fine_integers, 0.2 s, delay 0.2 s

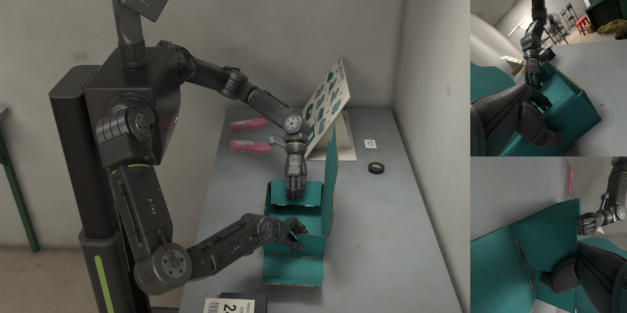R 467 -98 30, 68 -1 -74, 1 100 0, 0, tips 13 33 104, 18 43 106, 5 42 103, -10 40 102, -24 40 92. L 440 110 59, -1 -16 -99, 3 99 -16, 47, tips 13 -11 104, 18 -69 105, 4 -72 105, -10 -67 102, -23 -68 92. Base. Camera 435 -1170 990, -10 84 -53, 99 9 -5
46686,-9833,3019,107,23997,-50,0,1305,3258,10361,1798,4259,10566,494,4189,10315,-1023,3997,10223,-2370,3978,9208,43980,11008,5878,-491,-31281,2452,4683,1268,-1072,10432,1788,-6861,10519,367,-7171,10515,-1044,-6726,10230,-2253,-6823,9164,0,0,0

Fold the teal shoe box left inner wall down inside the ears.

46599,-9759,3004,105,23997,-5,0,2071,6545,8368,1495,1977,9371,442,3571,9986,-940,3577,10004,-2273,3882,9109,44033,11498,4056,-490,-31415,1029,3200,1302,-2129,10347,1786,-6147,10516,369,-6599,10518,-1043,-6250,10230,-2298,-6509,9147,-8,1,-5
